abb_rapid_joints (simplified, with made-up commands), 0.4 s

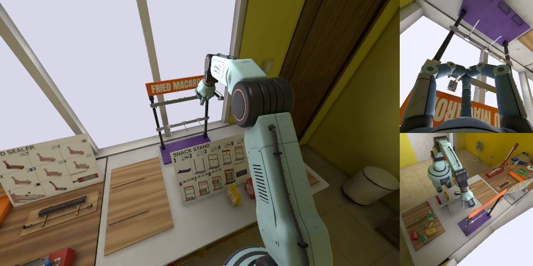R joints 9 38 57 8 53 -103, 730 -90 1178, 47 3 -88, -2 100 2, 1, tips 0 -10 133, 7 5 132, -7 4 132. Torso joints 318. Base. Camera 47 180 1578, 70 -26 -66, -35 -94 0
MoveAbsJ [9.2,38.0,56.9,8.1,53.4,-103.3], v10, fine, tool0;
g_MoveTo 1.3;
Set_thumb [0.0,-9.9,132.7];
Set_index [6.6,4.8,132.1];
Set_middle [-6.6,4.3,132.3];
Set_torso [317.6];
Set_base [0.0,0.0,0.0];

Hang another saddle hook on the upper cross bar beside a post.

MoveAbsJ [8.6,39.4,54.9,5.8,54.6,-101.5], v30, fine, tool0;
g_MoveTo 0.0;
Set_thumb [0.0,-5.5,130.3];
Set_index [6.4,1.6,131.6];
Set_middle [-5.0,-0.7,129.0];
